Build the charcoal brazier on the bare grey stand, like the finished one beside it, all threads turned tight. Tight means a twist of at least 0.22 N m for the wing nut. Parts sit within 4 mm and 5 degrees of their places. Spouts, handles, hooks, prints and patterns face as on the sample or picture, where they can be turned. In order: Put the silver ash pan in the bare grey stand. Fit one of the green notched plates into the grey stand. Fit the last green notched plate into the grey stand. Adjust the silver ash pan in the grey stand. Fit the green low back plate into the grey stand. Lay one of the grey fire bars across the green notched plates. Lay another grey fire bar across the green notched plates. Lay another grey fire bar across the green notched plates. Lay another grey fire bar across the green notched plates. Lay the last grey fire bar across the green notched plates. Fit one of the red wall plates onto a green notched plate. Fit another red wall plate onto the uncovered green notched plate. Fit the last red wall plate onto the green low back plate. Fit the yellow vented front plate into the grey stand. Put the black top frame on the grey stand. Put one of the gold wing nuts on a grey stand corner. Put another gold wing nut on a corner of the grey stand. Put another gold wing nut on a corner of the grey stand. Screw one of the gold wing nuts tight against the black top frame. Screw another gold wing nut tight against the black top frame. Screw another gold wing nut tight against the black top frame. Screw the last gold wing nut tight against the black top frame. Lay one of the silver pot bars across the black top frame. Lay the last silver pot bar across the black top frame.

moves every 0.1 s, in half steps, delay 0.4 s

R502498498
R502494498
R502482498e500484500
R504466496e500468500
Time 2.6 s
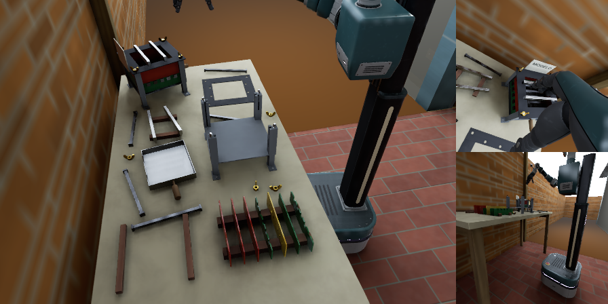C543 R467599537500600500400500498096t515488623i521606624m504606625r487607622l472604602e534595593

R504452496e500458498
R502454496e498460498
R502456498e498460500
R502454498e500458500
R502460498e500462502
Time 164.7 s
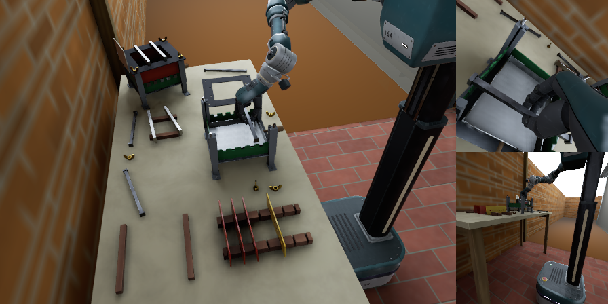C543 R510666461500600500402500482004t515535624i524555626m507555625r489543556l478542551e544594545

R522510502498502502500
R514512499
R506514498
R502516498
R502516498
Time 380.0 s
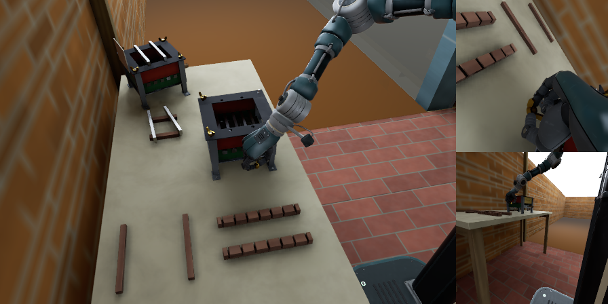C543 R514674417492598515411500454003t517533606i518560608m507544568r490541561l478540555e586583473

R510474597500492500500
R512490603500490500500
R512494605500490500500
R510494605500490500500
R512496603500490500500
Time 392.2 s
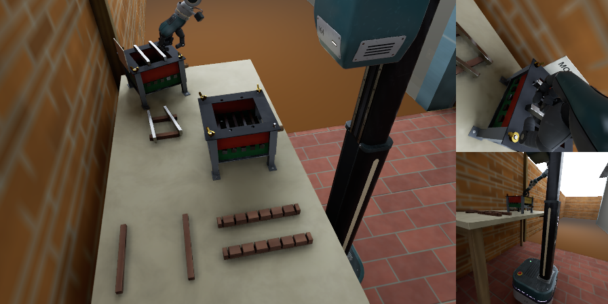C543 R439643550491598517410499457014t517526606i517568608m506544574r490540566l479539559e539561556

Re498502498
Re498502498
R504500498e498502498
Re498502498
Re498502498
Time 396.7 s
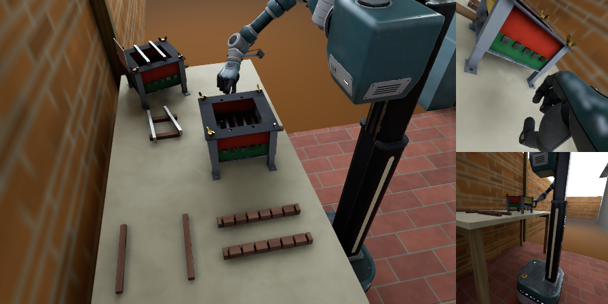C543 R498683522488594468468466412014t517526606i517568608m506544574r490540566l479539559e566592561

B441500500
B446500499
B452500499
B459500500
B467500500
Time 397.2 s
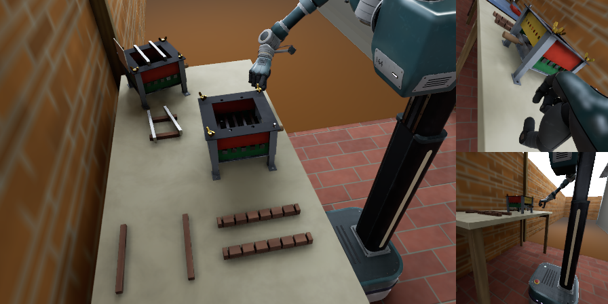C543 R530683528488594468468465412014t517526606i517568608m506544574r490540566l479539559e597592567

B477500500
B488500500
hold
hold
hold
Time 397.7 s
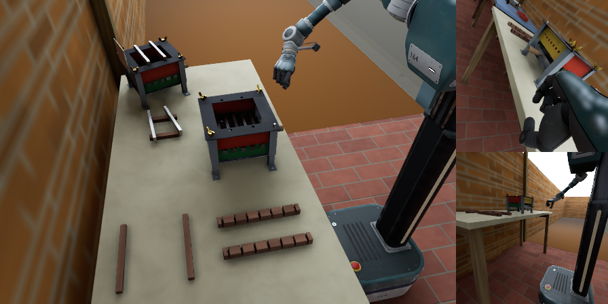C543 R553683532488594468468465412014t517526606i517568608m506544574r490540566l479539559e622592571

hold
hold
R503496512506500498500 B500500500
R500498530514500495500
R498498548523500492500e500488500
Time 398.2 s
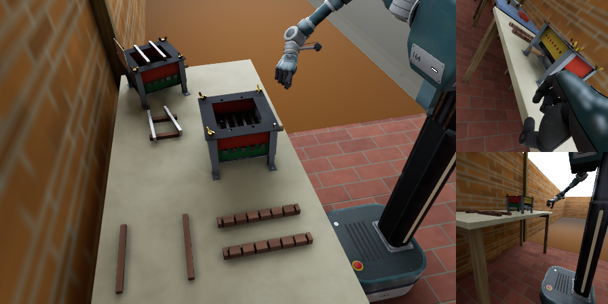C543 R554683532488594468468466412014t517526606i517568608m506544574r490540566l479539559e624592572

R497498558527498490500e498488500
R497498562529498490500
R497498560529500490500
R498498548525500492500
R499498532517500493500
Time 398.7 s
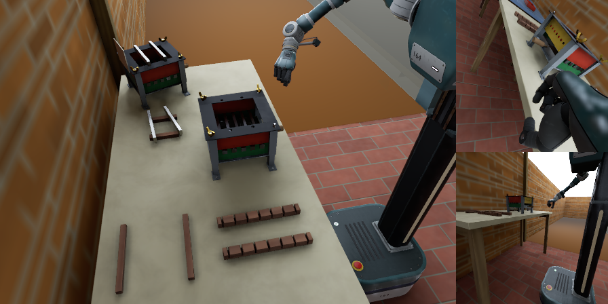C543 R553683540492597479467478408014t517526606i517568608m506544574r490540566l479539559e625591572

R501498514508500497500
hold
R502498498
hold
hold
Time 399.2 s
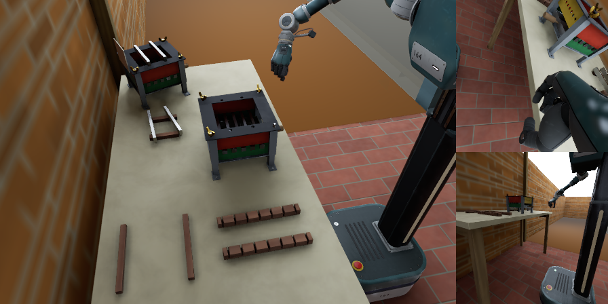C543 R553683554500600499466499406014t517526606i517568608m506544574r490540566l479539559e625589572

hold
R500496498
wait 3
R504502496502508502500e492480499
R507508493504516504500
R511514489507524509500
R513518489507532511500
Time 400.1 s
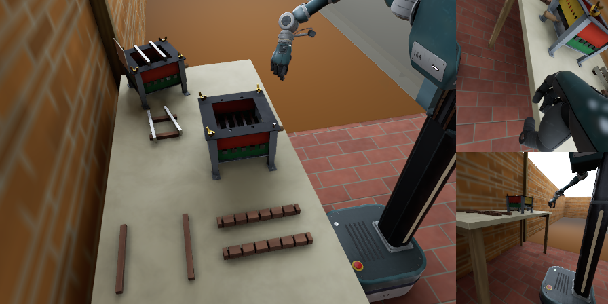C543 R553683554500600500466500406014t517526606i517568608m506544574r490540566l479539559e625589572

R511516487507536511500
R511516487509536511500
R511518487511536509500
R511518487511534507500
R507512489507522507500
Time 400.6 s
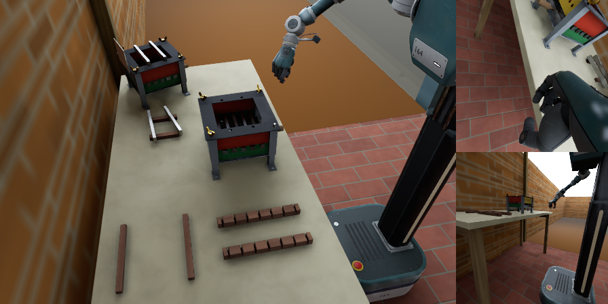C543 R554686553495600504451501413014t517526606i517568608m506544574r490540566l479539559e630587572

R503504492504512504500
R502502496504508502500
R502502496504508500500
R502500496504508500500
R503500492502508502500
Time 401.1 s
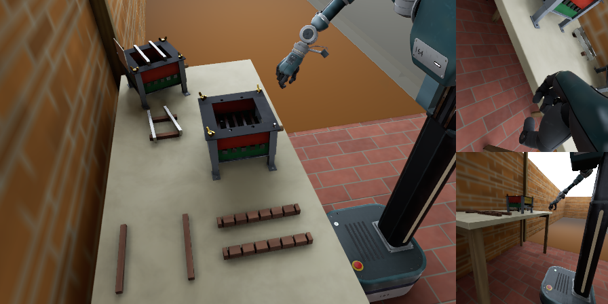C543 R556691551491599514428503431014t517526606i517568608m506544574r490540566l479539559e633584572

R505500492502506502500e478484498
R502498494504506502500e470478498
R503502492504508500500
R503506488502510500500e466488495
R503506486504512502500e468490493
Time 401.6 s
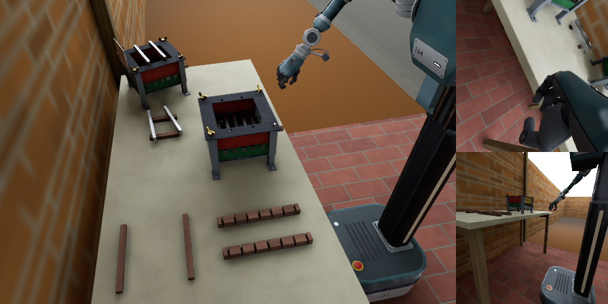C543 R556692551490598518422503437014t517526606i517568608m506544574r490540566l479539559e629580572

R503506486506516504500e472496494
R505508488508518503500e480504494
R505510490508520503500e486510497
R505514488510526503500e488520497
R507514489512528503500e490526497
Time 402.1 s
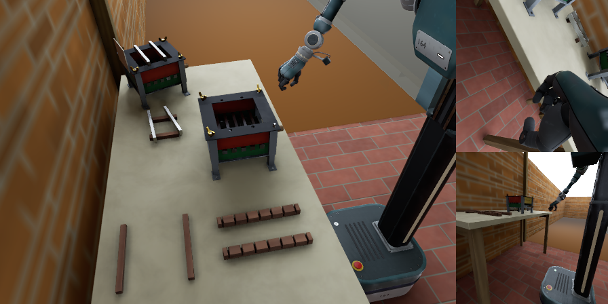C543 R557693550490597521417504444014t517526606i517568608m506544574r490540566l479539559e621575571

R507510491510524501500e494524500
R506506495506516500500e496516500
R504502496504508500500
R502500498
hold
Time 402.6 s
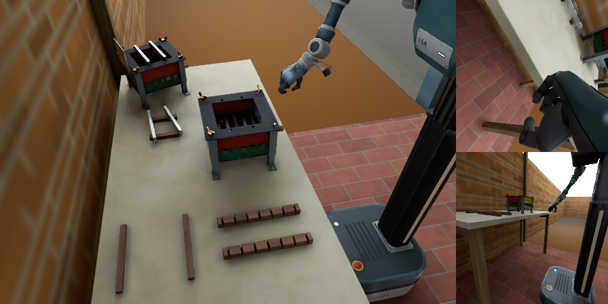C543 R558697548493595531407505463014t517526606i517568608m506544574r490540566l479539559e617579571

hold
hold
hold
hold
R500498500
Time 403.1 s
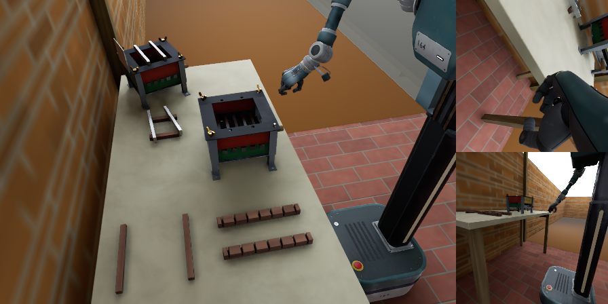C543 R559698548495594534405506470014t517526606i517568608m506544574r490540566l479539559e616581571

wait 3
B499499500
B496497502
B491493505
B485489509
B479484511
B474480514
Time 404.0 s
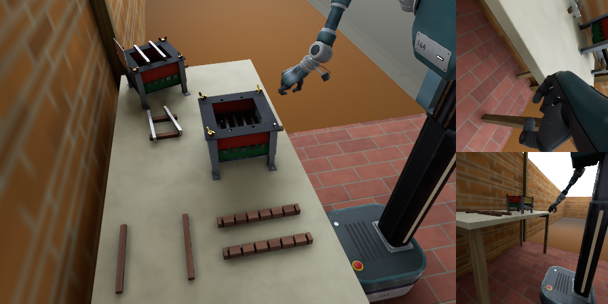C543 R559698548495594534405506470014t517526606i517568608m506544574r490540566l479539559e616581571

B469476517
B465472520
B461469522
B457466524
B454463526
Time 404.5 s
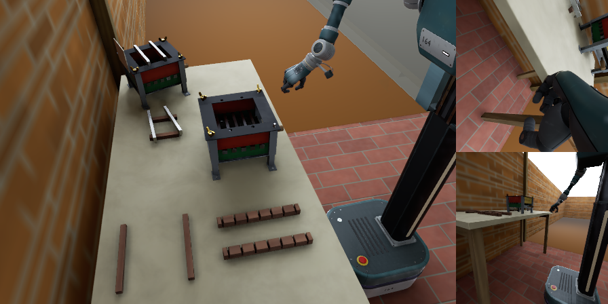C543 R563698553494594534406506467014t517526606i517568608m506544574r490540566l479539559e619581578

B451461527
B448459529
B446457530
B445455531
B444455531
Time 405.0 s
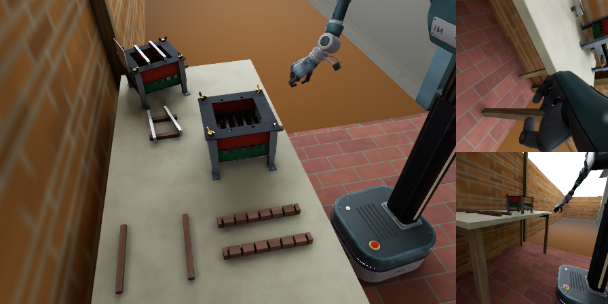C543 R572698566491594533409506459014t517526606i517568608m506544574r490540566l479539559e626581595

B443454532
B443454532
B443454532
B444455532
B446457531
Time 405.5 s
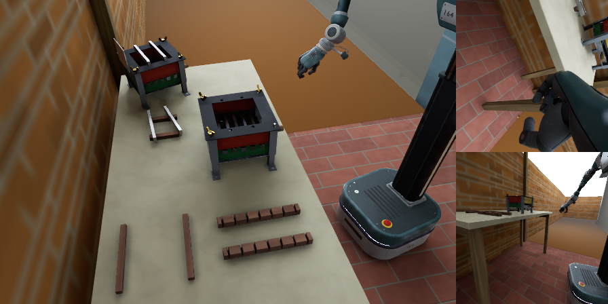C543 R583698585487594532414506449014t517526606i517568608m506544574r490540566l479539559e634581620

B448459529
B451461528
B453462526
B456465524
B460469522
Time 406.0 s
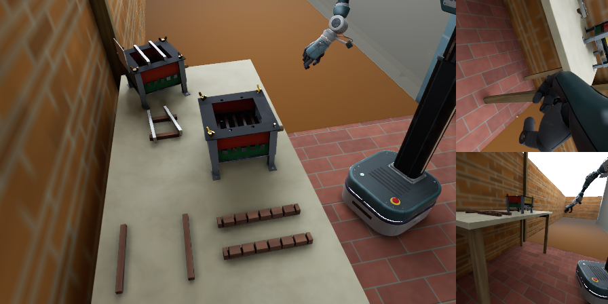C543 R592698606484594530421506439014t517526606i517568608m506544574r490540566l479539559e638581646

B465472520
B469476518
B474480515
B479484512
B484487508
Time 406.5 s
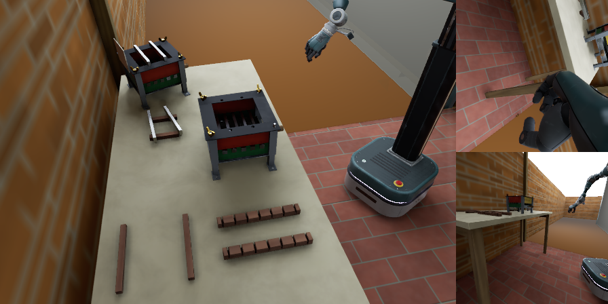C543 R598698623481594528427506432014t517526606i517568608m506544574r490540566l479539559e639581668

B489492506
B495496503
hold
hold
hold
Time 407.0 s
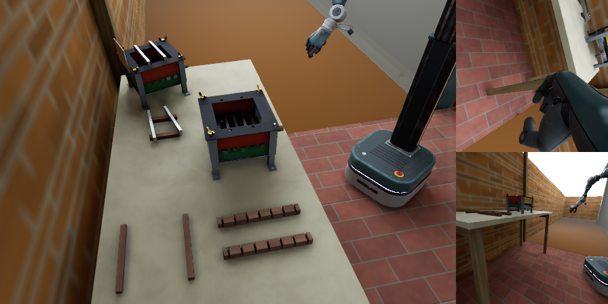C543 R600698633479594528431506428014t517526606i517568608m506544574r490540566l479539559e639581680

hold
hold
hold
hold
hold
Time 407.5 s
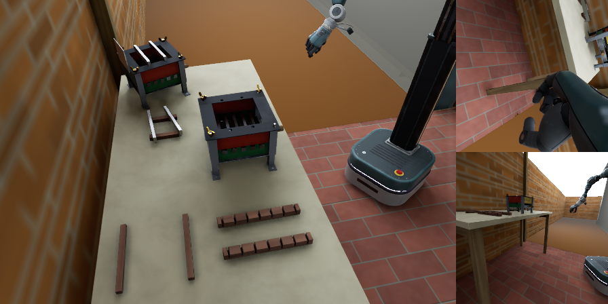C543 R600698633479594528431506428014t517526606i517568608m506544574r490540566l479539559e639581681

R500498498
R498498494498498502500
R493496487496498502500
R487494481494496502500
R482492472492494503500
R477492464490494505500
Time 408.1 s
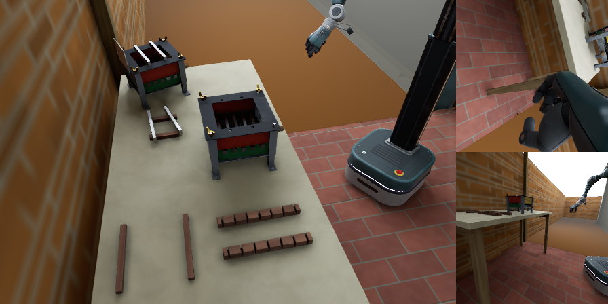C543 R600698633479594527431506428014t517526606i517568608m506544574r490540566l479539559e639581681

R473490456488492505500
R474488450486490505500
R472488448486488505500
R471486441484488505500
R473486438482488503500
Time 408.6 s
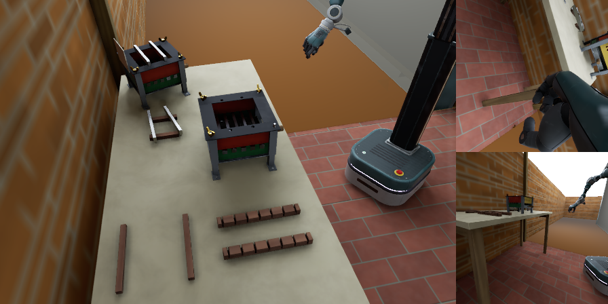C543 R595697626475595519434498424014t517526606i517568608m506544574r490540566l479539559e637582680

R475486436482486503500
R477488436484486501500
R479488438484488499500
R481488442484488499500e499530492
R482490448486490497500e517552507
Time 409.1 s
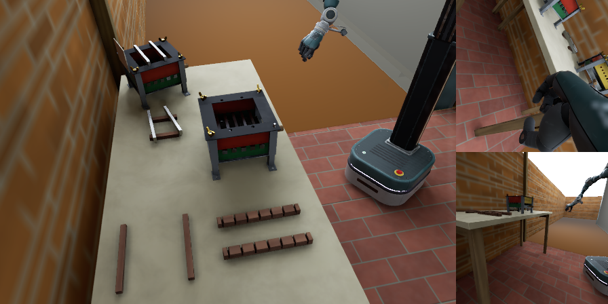C543 R587694610471596502444484419014t517526606i517568608m506544574r490540566l479539559e634585676

R481494456486492495500e518554505
R475494460486494495500e514552499
R474498474493498493500e512544497
R477502486496502494500
R478508500498506494500
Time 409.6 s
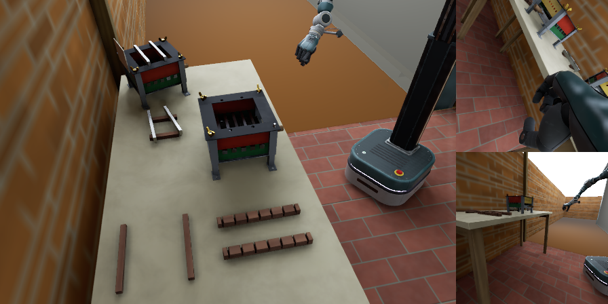C543 R581692595474596487452475416014t517526606i517568608m506544574r490540566l479539559e632591672

R473510512500506496500e522546502
R466512521504508502500e530556502
R455512533507512507500e532556501
R444508544505520508500e530552498
R441510561504526506500e532548499
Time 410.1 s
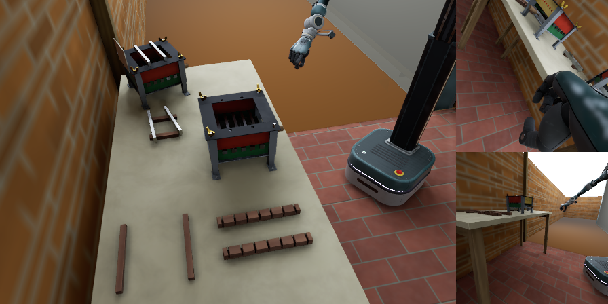C543 R575693591479596481450473417014t517526606i517568608m506544574r490540566l479539559e634602672

R445512580506530504500e534546499
R454516595508532503500e536542501
R465522608508534503500e538538503
R476524618508536501500e538534503
R488526625508536499500e538530503
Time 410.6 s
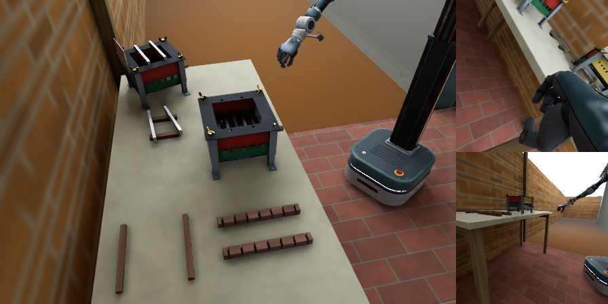C543 R560698605474596489438475426014t517526606i517568608m506544574r490540566l479539559e642616672

R500528626510536497500
R510528625510536497500
R518526622510534495500
R525524614508530495500
R528520603508526497500e528516502
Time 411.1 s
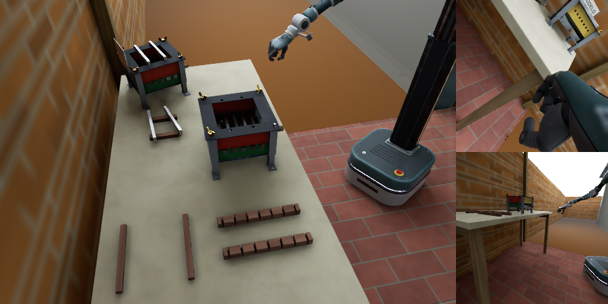C543 R553705637475597505417481448014t517526606i517568608m506544574r490540566l479539559e653625673

R531518591508524497500
R532514577506522496500
R527510562506516496500
R520508546506512496500
R514504527504508498500
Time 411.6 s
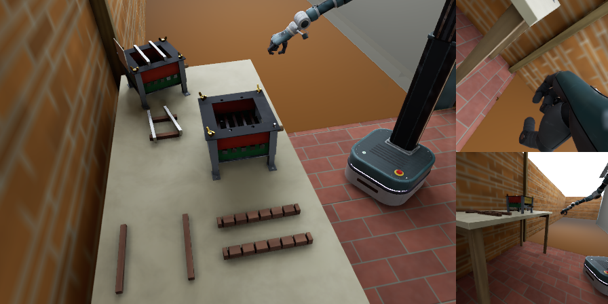C543 R558712669482597518405488472014t517526606i517568608m506544574r490540566l479539559e662630675

R507500511
hold
hold
hold
hold
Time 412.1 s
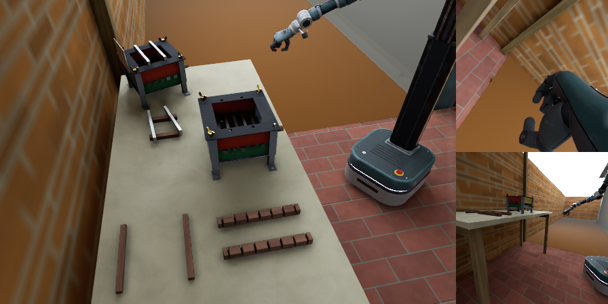C543 R564715683488596524402491484014t517526606i517568608m506544574r490540566l479539559e667632676

hold
R504498494
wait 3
R502500498
R502504498
R502510498e494514498
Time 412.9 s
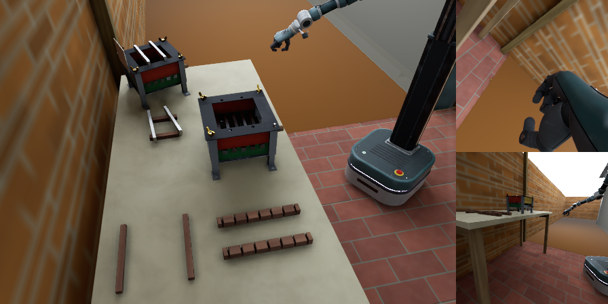C543 R564715682488596524402491484014t517526606i517568608m506544574r490540566l479539559e668632676

R502518498e496522500
R502524498e496528500
R502528498e494530500
R502536496e494536500
R502542498e492540499
R502546498e492542497
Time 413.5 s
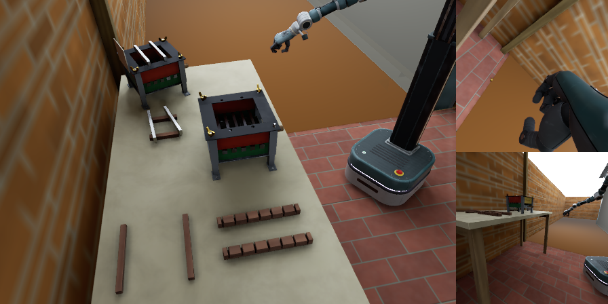C543 R564718682488596524402492484014t517526606i517568608m506544574r490540566l479539559e668635675

R502548498e490542495
R502544498e492540497
R502540498e494540500
R502538498e496540500
R502538498e496540500
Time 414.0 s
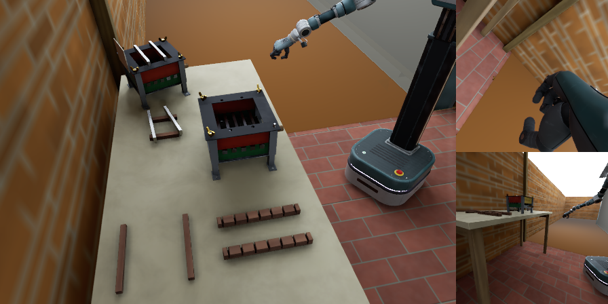C543 R564728682488596524402491484014t517526606i517568608m506544574r490540566l479539559e667645675

R502538498e496540500
R502540498e494540500
R504540498e496540500
R502540498e494540500
R502538498e496540500
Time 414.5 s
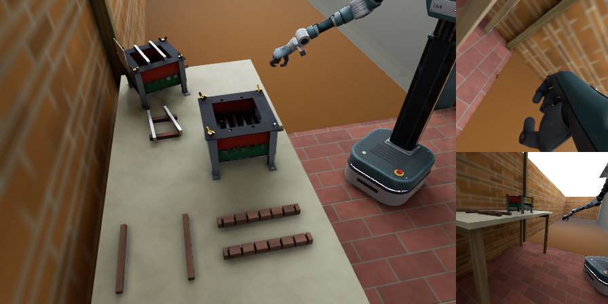C543 R564740682488596524402491484014t517526606i517568608m506544574r490540566l479539559e667657674

R502540498e494540500
R502540498e494540500
R502538498e496540500
R502536498e496538500
R502538498e496538500
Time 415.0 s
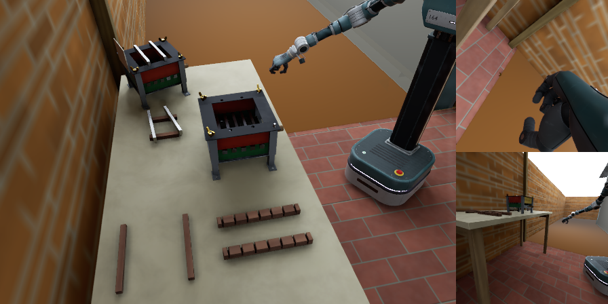C543 R564752682488596524402491484014t517526606i517568608m506544574r490540566l479539559e667668674

R502542498e494540500
R502540498e494542500
R502538498e496540500
R502538498e496540500
R502542498e494540500
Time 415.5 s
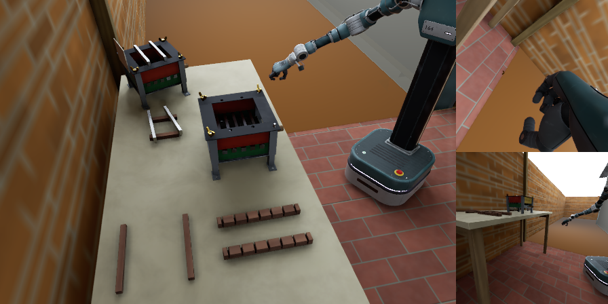C543 R564763682488596524402491484014t517526606i517568608m506544574r490540566l479539559e667679674

R502540498e496540500
R502536498e496540500
R502536498e496538500
R502540498e494540498
R502538498e494540500
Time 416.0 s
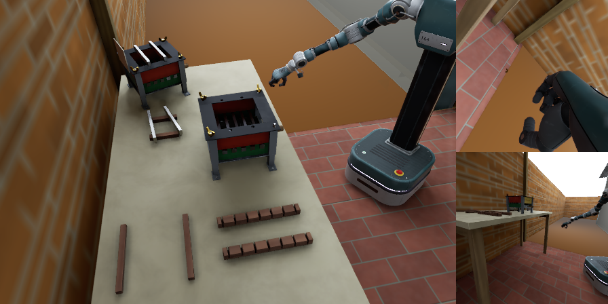C543 R564774682488596524402492484014t517526606i517568608m506544574r490540566l479539559e667690675

R502538498e496540500
R500538498e494540500
R502540498e494540500
R502538498e496540500
R502536498e496540500
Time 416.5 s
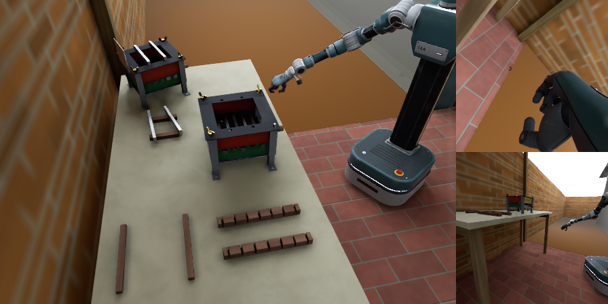C543 R564785682488596524402492484014t517526606i517568608m506544574r490540566l479539559e667701674

R502538498e496540500
R502540500e496540500
R502540500e496540500
R500540498e494540500
R500540498e494542500
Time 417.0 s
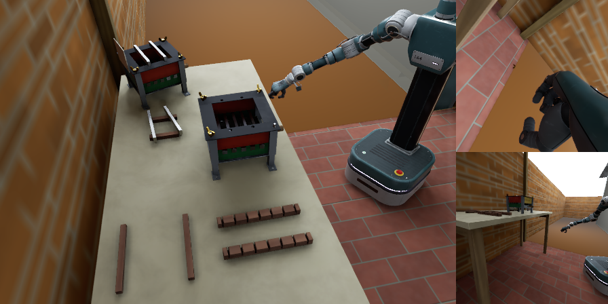C543 R564796682488596524402491484014t517526606i517568608m506544574r490540566l479539559e667712675

R502538498e498542500
R502534498e500540502
R502528498e500536504
R502520498e498526502
R502512498e496516500
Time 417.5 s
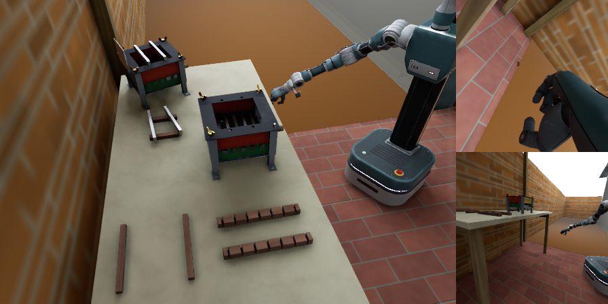C543 R564807682488596524402492484014t517526606i517568608m506544574r490540566l479539559e667724675

R500506498e496508500
hold
hold
R502500498
hold
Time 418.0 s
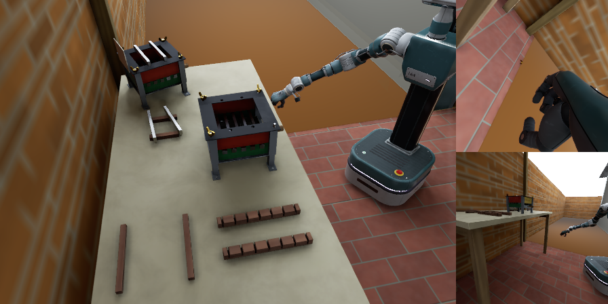C543 R564814682488596524402492484014t517526606i517568608m506544574r490540566l479539559e668732675

hold
R502502500
R502508500e496508498
R500518498e496520498
R502530498e496532500
R502540498e496538500
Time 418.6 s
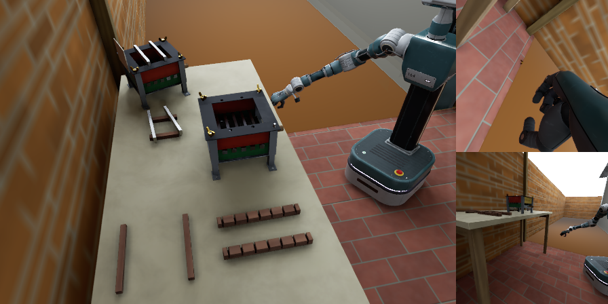C543 R564815682488596524402491484014t517526606i517568608m506544574r490540566l479539559e668732675

R502548500e492544495
R500550500e493544493
R502544498e494542498
R502538498e496540500
R502534500e498538500
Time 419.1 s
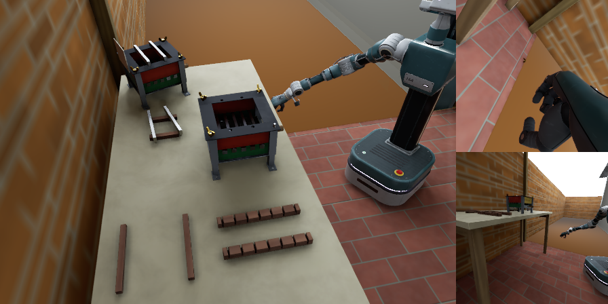C543 R564823682488596524402491484014t517526606i517568608m506544574r490540566l479539559e667738675

R500538500e496538498
R500538498e496538500
R500540498e496540500
R502538500e498542500
R502538500e498542500
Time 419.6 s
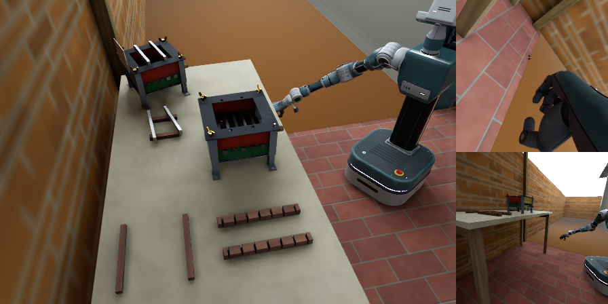C543 R564835682488596524402491484014t517526606i517568608m506544574r490540566l479539559e667750675

R502540498e498542500
R502540498e496542500
R500538498e496540500
R500538500e496540500
R500542500e496542498
